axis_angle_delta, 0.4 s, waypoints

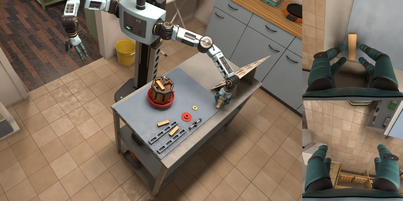R 554 -133 342, 0 0 -100, 0 100 0, 112, tips 19 -66 131, 19 66 131, -19 66 131, -19 -66 131. L 91 778 67, 0 0 -100, 3 -100 0, 31, tips 19 24 131, 19 -24 131, -19 -24 131, -19 24 131. Base. Camera 1223 767 1285, -54 -27 -80, -54 83 9

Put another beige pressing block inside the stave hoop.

right position: 0.0 0.0 0.0
left position: 0.2 0.3 -3.0; rotation: -0.11 0.12 -0.99 0.5; index: 0.0 0.0 0.0; middle: 0.0 0.0 0.0; ring: 0.0 0.0 0.0
base: 0.0 0.0 0.0
